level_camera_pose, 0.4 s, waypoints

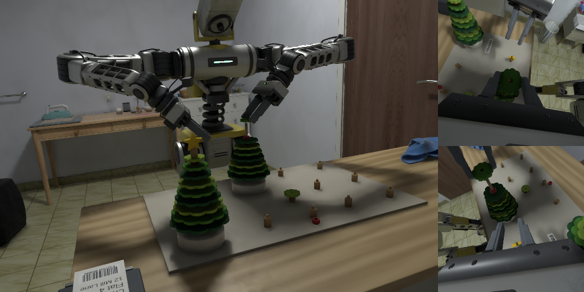R -50 181 858, 70 71 8, 11 0 -99, 29. L 81 146 914, -66 71 -24, -35 0 94, 45. Base. Camera 377, -2 24 97, 100 6 0
R487545465570571508511500401029 L520537478434571476465500594045 B500500500

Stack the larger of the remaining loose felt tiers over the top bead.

R488545465 L517543478434571476465500594044
